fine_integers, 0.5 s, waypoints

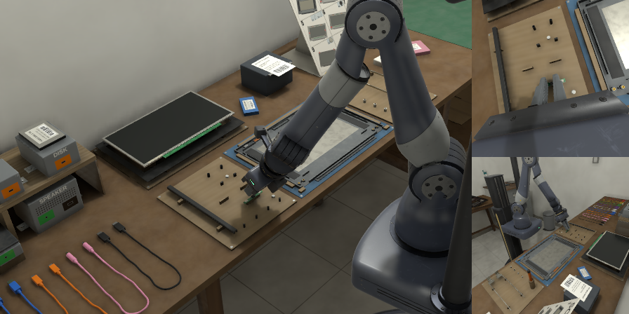R 453 109 844, 56 -9 -82, -16 -99 0, 13. Camera -263 1010 1816, 51 -61 -60, -80 -60 -7
45341,10950,84432,29448,-2292,9211,1321

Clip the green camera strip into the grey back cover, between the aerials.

45420,11029,83841,29448,-2316,9207,1321
